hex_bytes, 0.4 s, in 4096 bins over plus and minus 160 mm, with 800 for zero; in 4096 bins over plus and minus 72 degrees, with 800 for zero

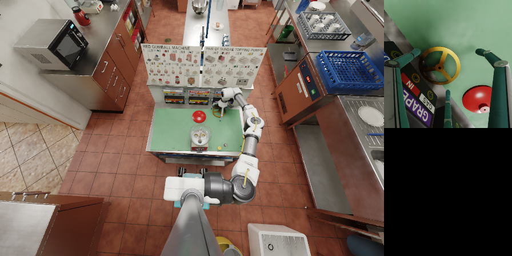R 267 1095 643, 0 100 0, -88 0 -48, 160, tips 0 -87 200, 75 43 200, -75 43 200. Base. Camera 2026, 0 92 40, 100 0 0

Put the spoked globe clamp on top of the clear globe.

77879D90A7FD80080F15C800800800800800800800800800800800800
